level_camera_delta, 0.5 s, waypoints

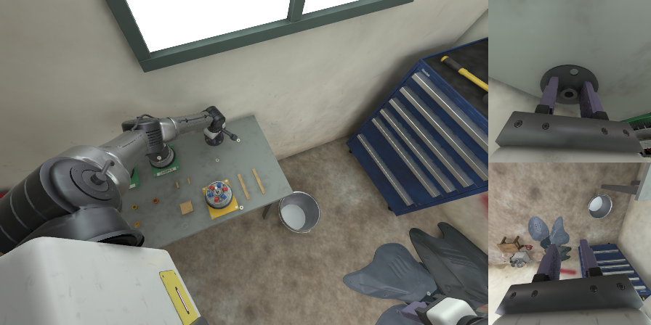R 329 471 -108, 0 100 1, -44 -1 90, 35. L -143 882 550, -10 99 7, -62 0 -78, 38. Base. Head 54 65. Camera 899, 0 91 42, 100 0 0

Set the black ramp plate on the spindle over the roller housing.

R500500500 L500500500500500500483 B500500500
